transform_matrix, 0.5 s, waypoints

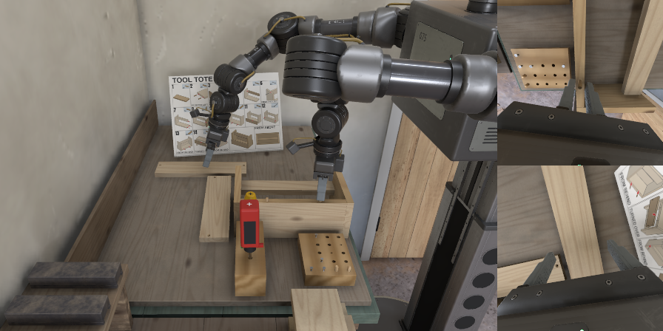R 671 -329 80, 30 -1 -95, -4 -100 0, 98. L 355 29 164, 0 0 -100, -27 -96 0, 20. Base. Camera 585 860 741, -4 -86 -51, -100 4 1
right matrix: 0.953 -0.041 0.301 0.671 -0.039 -0.999 -0.013 -0.329 0.302 0.001 -0.953 0.080; gripper: 0.098
left matrix: 0.961 -0.275 -0.001 0.355 -0.275 -0.961 0.002 0.029 -0.001 -0.002 -1.000 0.164; gripper: 0.020
base: 0.000 0.000 0.000

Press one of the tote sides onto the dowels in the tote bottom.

left matrix: 0.961 -0.275 -0.002 0.360 -0.275 -0.961 0.001 0.043 -0.003 -0.001 -1.000 0.177
